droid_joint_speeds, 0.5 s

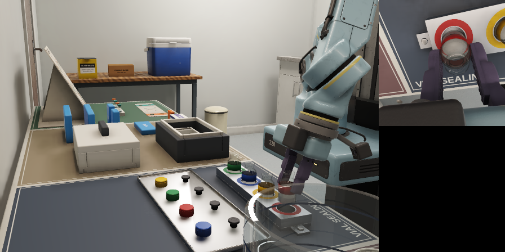R joints -64 40 -16 109 -15 26 53, 415 387 70, 29 -1 -96, 0 -100 1, 28. Torso joints 503. Camera 778 872 308, -33 -91 -23, -94 34 1

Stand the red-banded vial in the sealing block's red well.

[0.00, 0.02, 0.01, 0.01, 0.01, -0.03, 0.01, 1.00, 0.000]
